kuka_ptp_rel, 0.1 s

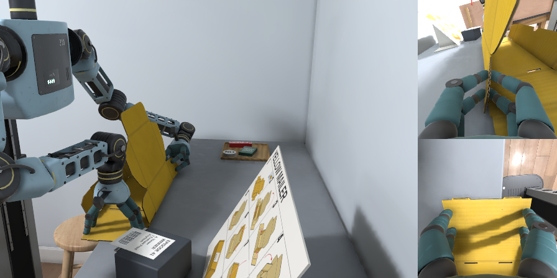R joints 22 44 -67 124 37 -90 -107, 284 -127 14, 0 0 -100, -100 7 0, 112, tips 18 -66 130, 19 67 131, -19 67 131, -19 -66 131. L joints 10 34 -6 56 105 -102 -39, 380 265 41, -9 -96 -28, -96 16 -22, 0, tips 18 9 128, 19 -4 129, -19 -8 128, -19 5 130. Torso joints 742. Base. Camera 563 -949 501, -4 96 -28, 100 5 0

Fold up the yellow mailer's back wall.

R: GRIP(101.7)
L: PTP_REL {A1 -0.64, A2 0.12, A3 0.32, A4 0.70, A5 0.43, A6 1.12, A7 6.61}
